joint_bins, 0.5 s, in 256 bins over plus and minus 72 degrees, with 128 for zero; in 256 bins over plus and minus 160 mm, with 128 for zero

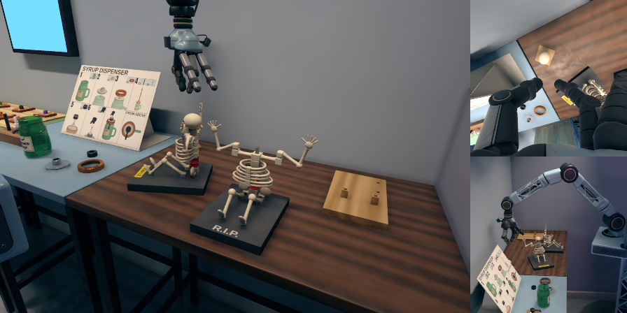R joints -29 40 -6 82 4 58 124, 755 331 235, 1 -1 -100, -18 -98 0, 22, tips 0 -24 175, 30 123 158, 0 21 178, -30 124 158. Torso joints 569. Camera 135 -423 380, 70 60 -38, 66 -75 3

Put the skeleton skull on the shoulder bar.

125 143 123 126 137 116 151 36 128 128 128 128 129 127 128 128 128 128 128 128 128
